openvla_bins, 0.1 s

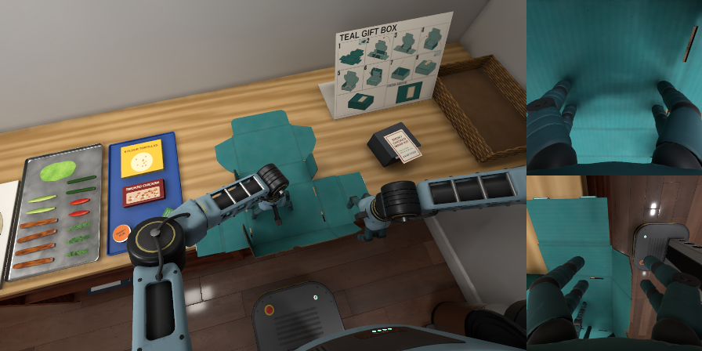R 283 127 727, 0 34 94, 22 92 -34, 74, tips 18 -46 131, 19 45 132, -19 45 131, -19 -45 131. L 26 106 839, 2 42 91, -97 21 -7, 109, tips 19 62 131, 19 -63 131, -19 -62 131, -19 63 131. Base. Camera 1681, -2 -42 -91

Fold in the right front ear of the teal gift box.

128 131 131 133 127 128 170 128 128 128 128 128 128 128 128 128 128 128 128 128 128 128 128 128 128 242 128 128 128 128 128 128 128 128 128 128 128 128 128 128 128
